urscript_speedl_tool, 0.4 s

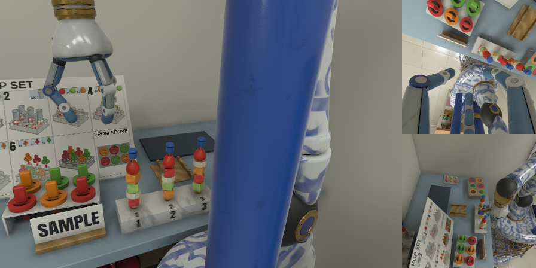R -175 159 445, 11 99 -5, 96 -9 28, 59, tips 0 -38 147, 33 19 147, -32 19 147. Base. Camera 438, 2 40 92, 100 -5 0

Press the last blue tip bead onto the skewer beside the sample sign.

speedl(in_tool([-0.099, -0.148, 0.013, 0.00, 0.01, 0.02]), a=5)
rq_move(147)
set_thumb([0.000, 0.000, 0.000])
set_index([0.000, 0.000, 0.000])
set_middle([0.000, 0.000, 0.000])
set_base([0.000, 0.000, 0.000])
